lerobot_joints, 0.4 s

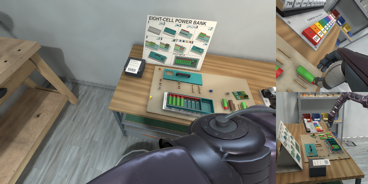R joints 49 114 -119 86 71 -38 124, -10 -661 67, 0 7 -100, -65 -76 -6, 20, tips 12 23 105, 20 56 106, 5 55 105, -8 34 56, -18 33 50. Torso joints 703. Base. Camera 111 -37 612, 49 -25 -84, -46 -89 0
{"j1.pos": 49.0, "j2.pos": 113.6, "j3.pos": -119.1, "j4.pos": 85.5, "j5.pos": 70.7, "j6.pos": -38.1, "j7.pos": 124.4, "grip.pos": 25, "thumb_x.pos": 12.1, "thumb_y.pos": 22.8, "thumb_z.pos": 104.9, "index_x.pos": 19.6, "index_y.pos": 55.8, "index_z.pos": 105.7, "middle_x.pos": 5.3, "middle_y.pos": 55.5, "middle_z.pos": 105.1, "ring_x.pos": -8.2, "ring_y.pos": 33.7, "ring_z.pos": 55.8, "little_x.pos": -17.8, "little_y.pos": 32.6, "little_z.pos": 50.3, "t1.pos": 703.3, "forward.pos": 0.0, "left.pos": 0.0, "turn_left.pos": 0.0}

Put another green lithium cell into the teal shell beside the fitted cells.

{"j1.pos": 61.9, "j2.pos": 113.8, "j3.pos": -126.5, "j4.pos": 85.3, "j5.pos": 60.2, "j6.pos": -42.8, "j7.pos": 129.8, "grip.pos": 25, "thumb_x.pos": 12.1, "thumb_y.pos": 22.9, "thumb_z.pos": 104.9, "index_x.pos": 19.9, "index_y.pos": 56.1, "index_z.pos": 105.7, "middle_x.pos": 5.3, "middle_y.pos": 56.2, "middle_z.pos": 105.9, "ring_x.pos": -8.2, "ring_y.pos": 33.7, "ring_z.pos": 55.9, "little_x.pos": -17.5, "little_y.pos": 32.5, "little_z.pos": 49.5, "t1.pos": 704.5, "forward.pos": 0.1, "left.pos": 0.1, "turn_left.pos": 0.0}
